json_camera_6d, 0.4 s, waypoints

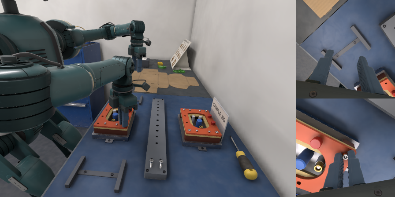R -90 88 573, -5 90 43, 61 37 -70, 10. L -62 -163 855, -4 90 43, 54 39 -75, 42. Base. Camera 1202, 4 -90 -43
{"right": {"position": [-0.090, 0.088, 0.573], "rotation": [0.792, -0.232, 0.565, 0.609, 0.371, -0.701], "gripper": 0.010}, "left": {"position": [-0.062, -0.163, 0.855], "rotation": [0.841, -0.201, 0.503, 0.540, 0.386, -0.748], "gripper": 0.042}, "base": [0.000, 0.000, 0.000]}

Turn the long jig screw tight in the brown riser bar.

{"right": {"position": [-0.090, 0.088, 0.572], "rotation": [0.938, -0.111, 0.329, 0.344, 0.424, -0.838], "gripper": 0.000}, "left": {"position": [-0.062, -0.163, 0.855], "rotation": [0.841, -0.201, 0.503, 0.540, 0.386, -0.748], "gripper": 0.042}, "base": [0.000, 0.000, 0.000]}
